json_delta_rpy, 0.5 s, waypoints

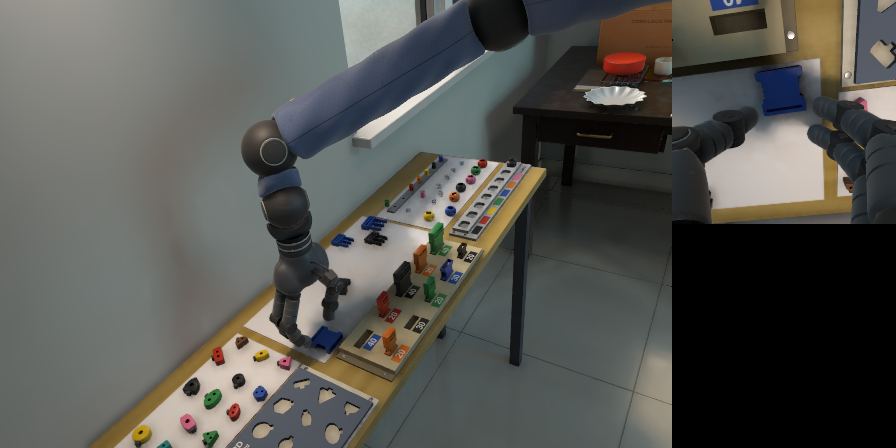R 809 -118 41, 0 0 -100, 23 97 0, 50, tips 0 -37 176, 15 36 178, -15 36 178. Base. Camera 303 388 691, 53 -66 -53, -83 -54 -16

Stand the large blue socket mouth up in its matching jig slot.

{"arm": {"position": {"x": 0.2, "y": -0.4, "z": -19.6}, "rotation": {"roll": 0.2, "pitch": -1.4, "yaw": 0.1}, "thumb": {"thumb_x": 0.0, "thumb_y": -0.1, "thumb_z": 0.0}, "index": {"index_x": 0.0, "index_y": -0.6, "index_z": -0.5}, "middle": {"middle_x": 0.0, "middle_y": 0.1, "middle_z": -0.7}}}
